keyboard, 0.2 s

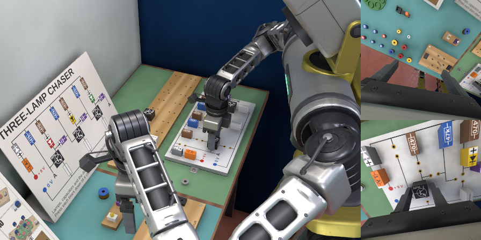R 113 907 994, 0 100 0, 36 0 93, 46. L -87 697 565, 0 100 0, 12 0 99, 110. Base. Camera 1704, 0 64 77, 100 -1 0

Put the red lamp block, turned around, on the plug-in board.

R> r6 w1
